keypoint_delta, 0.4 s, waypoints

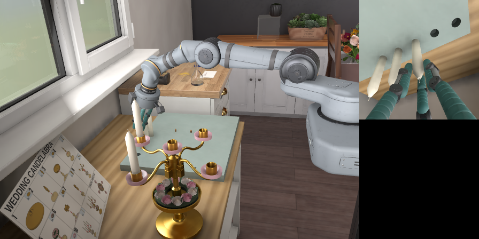R -216 620 1240, -32 93 19, -4 19 -98, 26. Camera 746, -3 43 90, 100 7 0

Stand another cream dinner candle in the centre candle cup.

R499498500502502491502498509
